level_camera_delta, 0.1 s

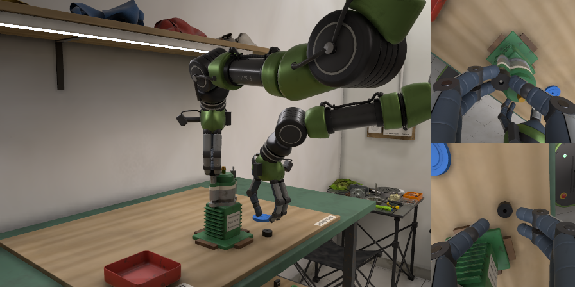R 131 295 941, 0 100 0, 67 0 -74, 34, tips 0 -26 145, 12 25 146, -12 25 147. L -6 169 890, 0 100 -1, 4 1 100, 12, tips 0 15 143, 12 -13 145, -12 -16 146. Base. Camera 366, 0 12 99, 100 0 0

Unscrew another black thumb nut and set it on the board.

R500500500t500501500i500500500m500500500 L502499499501500500488t500474486i500521489m500526487 B500500500
